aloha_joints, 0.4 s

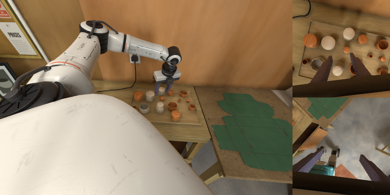R joints 156 33 -124 86 -39 103 -137, 389 -206 1276, 0 0 -100, 0 -100 0, 128. L joints 101 64 -117 93 -100 76 -76, 483 460 892, 7 23 -97, 96 -28 0, 60. Torso joints 384. Base. Head 57 44. Camera 115 69 1357, 40 60 -69, 84 -55 0
[1.766, 1.117, -2.040, 1.616, -1.743, 1.330, -1.321, 0.47, 2.720, 0.570, -2.158, 1.507, -0.682, 1.804, -2.386, 1.00, 0.384, 0.000, 0.000, 0.000, 0.990, 0.767]

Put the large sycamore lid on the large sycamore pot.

[1.662, 0.959, -2.027, 1.214, -1.729, 1.256, -1.446, 0.47, 2.721, 0.569, -2.157, 1.506, -0.681, 1.805, -2.387, 1.00, 0.384, 0.000, 0.000, 0.000, 0.989, 0.767]
